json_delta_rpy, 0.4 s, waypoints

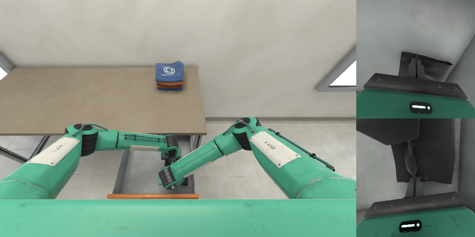R 342 40 671, 15 -1 -99, 0 -100 1, 3. L 458 38 672, -4 1 -100, 1 -100 -1, 2. Base. Head 0 52. Camera 130 0 1519, 61 0 -79, 0 -100 0

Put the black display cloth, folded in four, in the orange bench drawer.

{"right": {"position": {"x": 0.1, "y": 4.0, "z": -2.5}, "grip": 0.09}, "left": {"position": {"x": -0.2, "y": 3.8, "z": -0.4}, "grip": 0.15}, "base": {"forward": -0.1, "left": 0.0, "turn_left": 0.0}}
